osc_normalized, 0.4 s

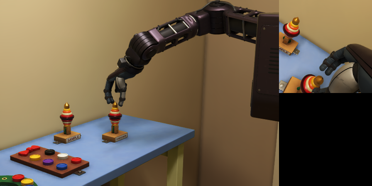R 576 -69 118, 1 5 -100, 98 -21 0, 31, tips 13 18 105, 20 61 105, 5 62 105, -8 34 56, -18 33 50. Camera -170 938 424, 54 -82 -22, -83 -55 2

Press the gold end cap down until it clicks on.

[0.001, 0.000, -0.076, 0.000, 0.000, 0.000, 0.60, 0.003, 0.059, -0.016, -0.003, -0.031, -0.009, 0.000, -0.033, -0.013, 0.000, 0.000, -0.006, -0.002, -0.001, -0.007]
